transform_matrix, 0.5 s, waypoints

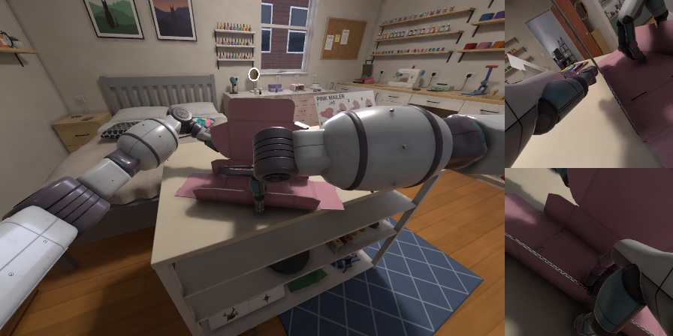R 683 -13 822, 3 1 -100, 100 -1 3, 52, tips 21 22 154, 30 96 155, 6 93 154. L 919 124 820, -3 -34 -94, 9 93 -34, 41, tips 81 -122 95, 38 -177 120, 6 -189 126. Base. Head 1 32. Camera 283 2 1185, 85 2 -53, 2 -100 0
right matrix: 0.013 0.999 0.031 0.683 1.000 -0.013 0.010 -0.013 0.010 0.031 -0.999 0.822; gripper: 0.052; thumb: 0.021 0.022 0.154; index: 0.030 0.096 0.155; middle: 0.006 0.093 0.154
left matrix: -0.995 0.092 -0.032 0.919 0.097 0.934 -0.343 0.124 -0.001 -0.344 -0.939 0.820; gripper: 0.041; thumb: 0.081 -0.122 0.095; index: 0.038 -0.177 0.120; middle: 0.006 -0.189 0.126
base: 0.000 0.000 0.000
head: 0.020 0.558

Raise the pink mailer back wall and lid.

right matrix: 0.012 1.000 -0.003 0.681 1.000 -0.012 -0.001 -0.014 -0.001 -0.003 -1.000 0.800; gripper: 0.056; thumb: 0.023 0.019 0.154; index: 0.030 0.091 0.155; middle: 0.006 0.099 0.156
left matrix: -0.999 0.035 -0.007 0.948 0.035 0.958 -0.284 0.191 -0.003 -0.284 -0.959 0.832; gripper: 0.035; thumb: 0.073 -0.128 0.092
head: 0.021 0.559
